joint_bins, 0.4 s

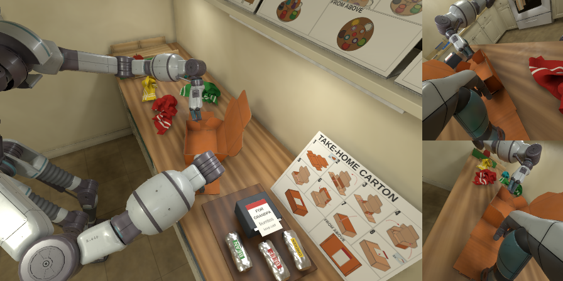R joints 80 38 -55 84 92 -76 -55, 755 -138 882, 0 0 -100, 2 100 0, 49, tips 21 10 153, 21 105 154, 8 54 90. L joints 73 44 -42 88 87 -83 -63, 743 241 898, 9 5 -99, 1 100 5, 50, tips 21 -9 154, 21 -106 155, 9 -54 93. Torso joints 462. Base. Camera 748 -696 1659, 5 71 -70, 100 -6 2

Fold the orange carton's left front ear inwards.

128 128 128 129 128 128 129 102 128 128 128 128 128 128 128 128 129 126 121 121 143 125 129 151 108 128 128 128 128 128 127 128 128 128 128 128 128 128
